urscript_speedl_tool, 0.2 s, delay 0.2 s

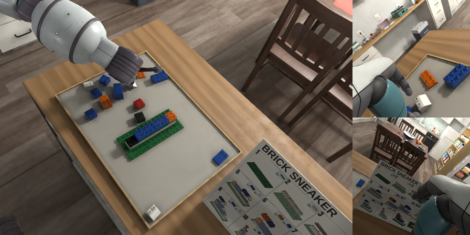R 212 483 -16, 0 100 0, 82 0 57, 119, tips 21 -14 152, 30 130 154, 6 130 155. L -84 786 617, 0 100 3, 27 3 -96, 24, tips 21 -27 153, 22 -89 154, 9 -54 93. Base. Camera 848, 10 85 51, 99 -12 0

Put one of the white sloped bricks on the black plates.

speedl(in_tool([0.000, 0.000, 0.000, 0.00, 0.00, 0.00]), a=5) # right
rq_move(0) # right
set_thumb([0.000, 0.000, 0.000]) # right
set_index([0.000, 0.000, 0.000]) # right
set_middle([0.000, 0.000, 0.000]) # right
speedl(in_tool([-0.003, -0.001, -0.001, 0.02, -0.01, -0.04]), a=5) # left
rq_move(204) # left
set_thumb([0.000, 0.000, 0.000]) # left
set_index([0.000, 0.000, 0.000]) # left
set_middle([0.000, 0.000, 0.000]) # left
set_base([0.000, 0.000, 0.00])
